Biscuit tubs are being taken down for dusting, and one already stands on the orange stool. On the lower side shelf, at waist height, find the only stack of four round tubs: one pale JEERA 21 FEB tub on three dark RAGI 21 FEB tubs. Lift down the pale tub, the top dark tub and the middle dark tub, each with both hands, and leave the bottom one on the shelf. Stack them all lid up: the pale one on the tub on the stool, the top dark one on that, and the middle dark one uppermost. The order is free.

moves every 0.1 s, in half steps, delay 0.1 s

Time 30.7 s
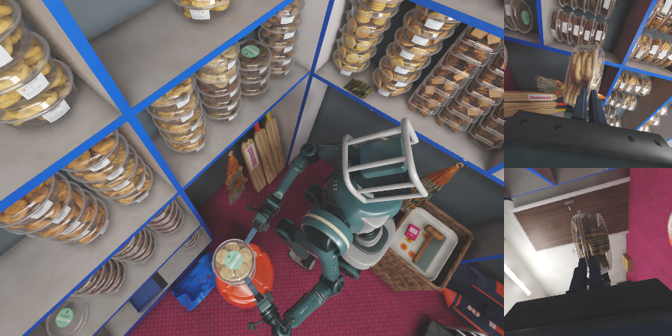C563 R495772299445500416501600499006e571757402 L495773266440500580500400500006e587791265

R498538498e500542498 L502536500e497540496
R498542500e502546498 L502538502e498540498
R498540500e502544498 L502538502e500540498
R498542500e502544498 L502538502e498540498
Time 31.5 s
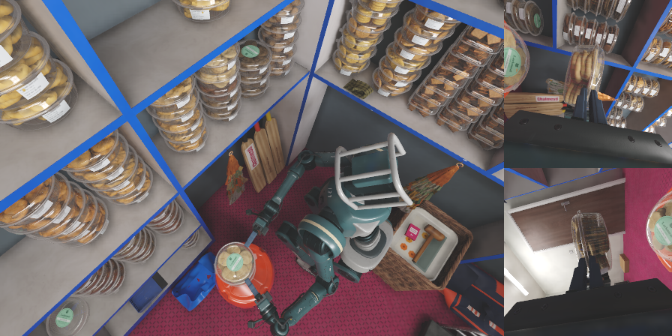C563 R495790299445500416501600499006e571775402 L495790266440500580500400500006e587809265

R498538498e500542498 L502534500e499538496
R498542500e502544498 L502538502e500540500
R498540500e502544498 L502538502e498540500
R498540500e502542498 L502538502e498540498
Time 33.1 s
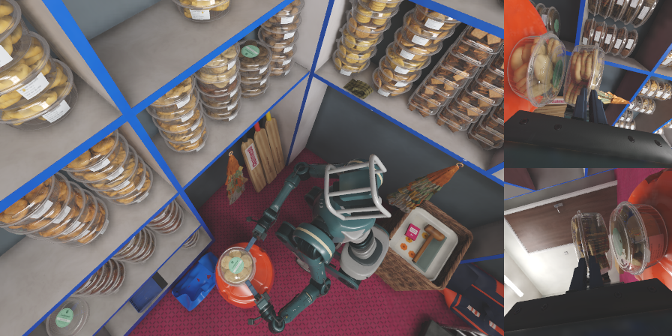C563 R495820298445500417501600499006e571806403 L495820266440500580500400500006e587840264

R498502500
hold
hold
R500514500 L502514500
R502528500 L504528499
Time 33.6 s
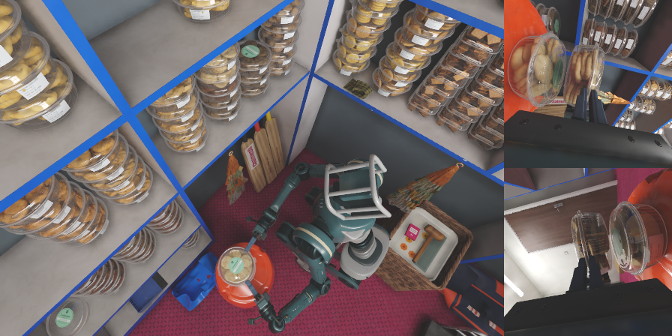C563 R495820298445500416501600499006e571806403 L495820266440500580500400500006e587840264

R502532498 L504532499
R502526500 L504524499
R500520500 L502518500
R498514500 L502512500
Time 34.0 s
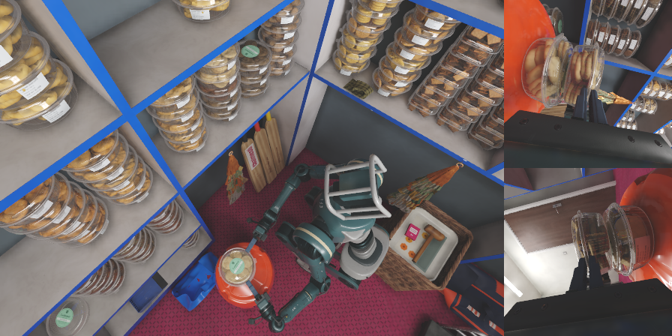C563 R495825298445500417501600500006e572808401 L496826266440500580500400500006e587841267

R498510500 L502508500
R498506500502500502518 L500506500500502500518
R498504500
R500502500
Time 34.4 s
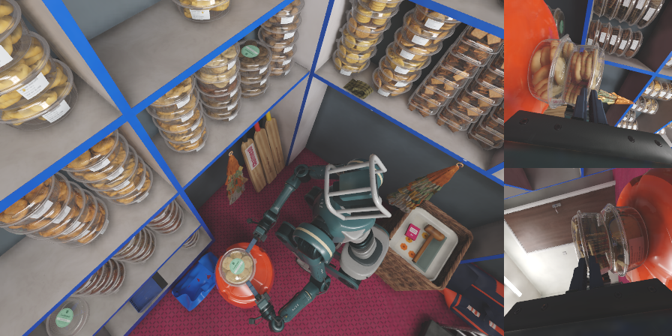C563 R495828298445500416501600500010e572808401 L496828266440499580501400500009e587841267

hold
hold
hold
R499500508 L507496493
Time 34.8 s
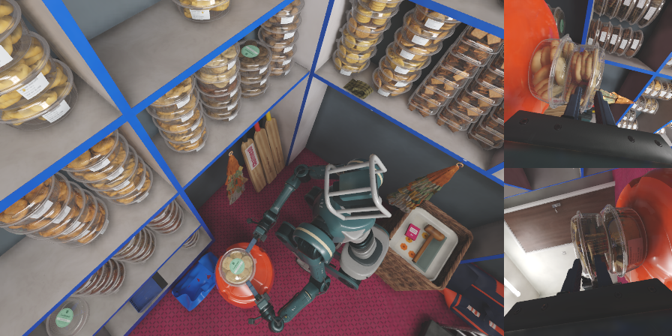C563 R495828298445500417500600501024e572808401 L496828266441500581500400500024e587841267

R498502516 L512490486500502500500
R496506529500498500500 L519480479500506500500
R496506537 L524474474500508500500
R497506533 L521478479500506498500
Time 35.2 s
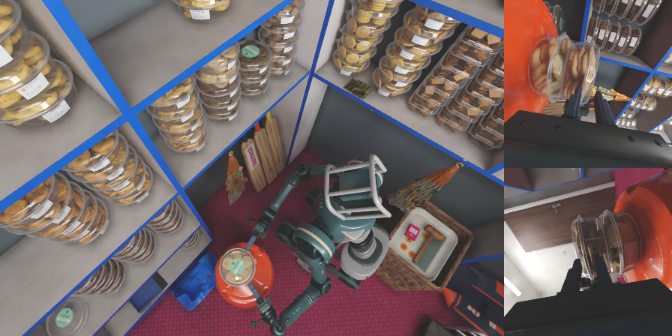C563 R495829303446501416500600501024e572806403 L499825262443500582500400500024e588840264

R499506522498500500500 L512486488500506500500
L505492495
hold
R500500500
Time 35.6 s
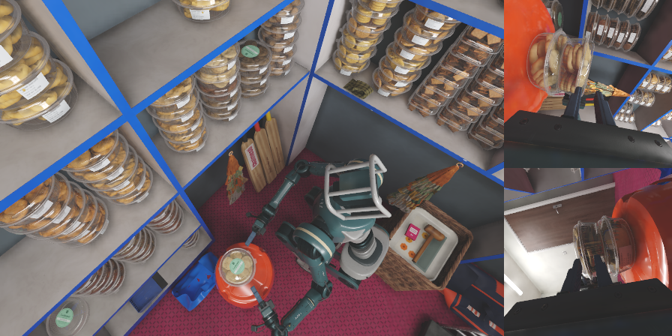C563 R494830307446500416500600500024e572805406 L502822260446500584500400500024e588838261

hold
R500498502
R500490500e498488500 L500490500e500492502
R500474500e498472500 L500474500e502474502
R500458500e500460500 L500460500e502460500
R500452500e500454502 L500452500e502456500
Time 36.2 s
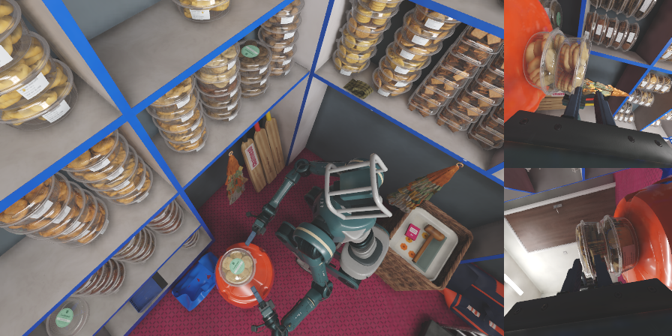C563 R494827307446500416500600500024e572802407 L502819260446500584500400500024e588835261

R500450500e498454502 L500450500e500456498
R500454500e500456502 L500454500e500458500
R500466500e500462498 L500466500e500460502
R500484500e501476496 L500482500e501472504
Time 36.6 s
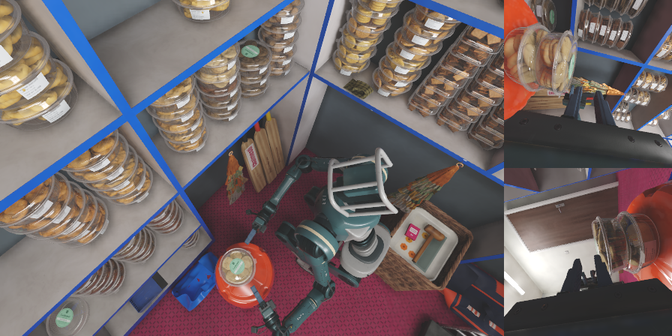C563 R494816307446500416500600500024e572792407 L502809260446500584500400500024e588825260

hold
hold
hold
hold
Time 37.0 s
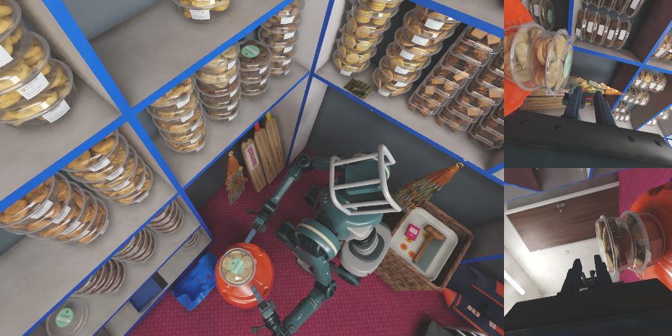C563 R494814307446500416500600500024e572789406 L502807260446500584500400500024e588822261

R501492508500504500500 L503492508500504498500
R503484518500508500500 L507484519500508498500
R503470530500512500500 L514474536500514500500
R502456540500514500500 L518468552500520500500
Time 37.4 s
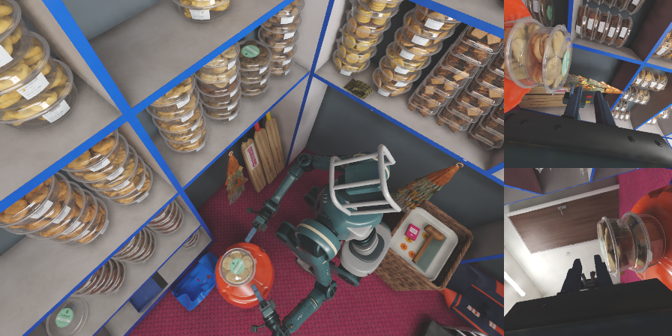C563 R495812309443500418500600500024e574791409 L502805262449500586500400500024e588821260

R502440550500518500500 L523462567500526500500
R503428556500518500500 L525462581502530500500
R503418560500518500500 L523462594502532500500
R503412560500518502500 L517462599500532500500
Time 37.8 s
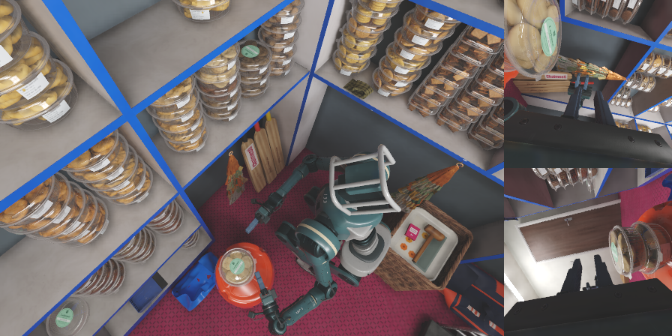C563 R495799320433500426500600500024e585805414 L507797276465500594500400500024e588821260

R509410561500518500500 L509460600500530500500
R517410558500516500500 L501458601500528500500e460506488
R525412555498514500500 L495454598500524500500e449504486
R528414552498512500500 L491452597502520500500e437504487
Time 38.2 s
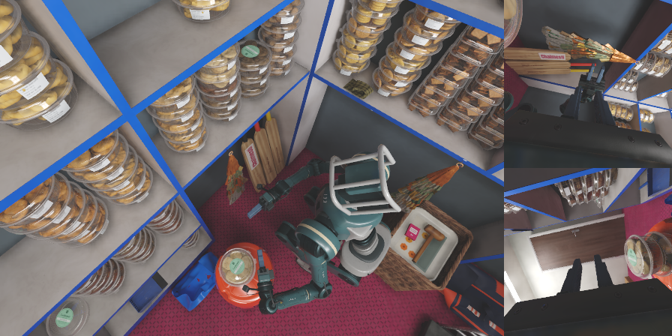C563 R498780334424500435500600501024e592812412 L510788299488500599500400500024e581823259

R530412552500514500500 L488448595502516502500
R531412554500516500500 L486444593500514502500
R533412554500516502500 L486442591500514500500
R533414556500516502500 L485440589502512500500
